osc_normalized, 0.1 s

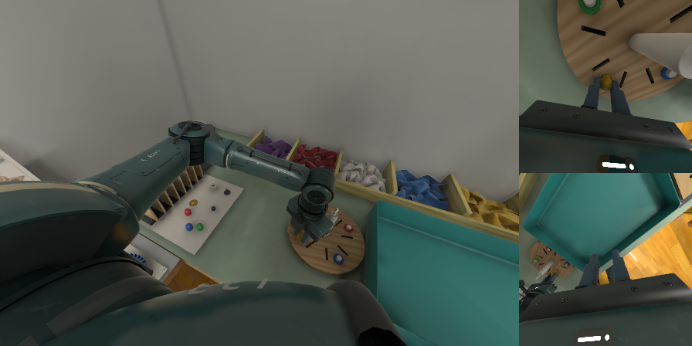R 360 -357 1101, -1 1 -100, -51 -86 0, 24. L 379 33 855, 0 1 -100, -51 -86 -1, 20. Base. Head 26 43. Camera 104 36 1329, 66 32 -68, 44 -90 0

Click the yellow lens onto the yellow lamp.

[0.000, 0.000, 0.000, 0.000, 0.000, 0.000, 0.56, 0.000, 0.001, 0.003, -0.003, -0.003, 0.000, 0.44, 0.000, 0.000, 0.000, 0.000, 0.000]
